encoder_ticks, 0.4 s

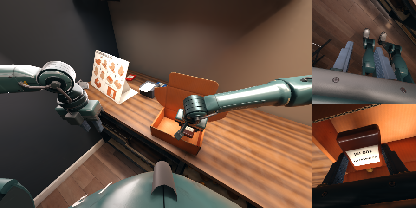R joints 99 33 -114 121 -114 80 -63, 425 -134 1003, 35 -16 -92, 42 91 0, 64. L joints 127 64 -124 131 -78 80 61, 337 248 1089, 1 -1 -100, 0 -100 1, 40. Torso joints 487. Base. Head 3 42. Camera 113 5 1421, 74 4 -67, 5 -100 0
3180,2419,755,3422,756,2954,1335,64,3493,2777,640,3542,1157,2954,2747,40,487,0,0,2048,2081,2526

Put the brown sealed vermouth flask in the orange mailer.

3087,2390,705,3368,644,2901,1363,60,3493,2778,640,3542,1157,2954,2747,40,487,0,0,2048,2081,2524
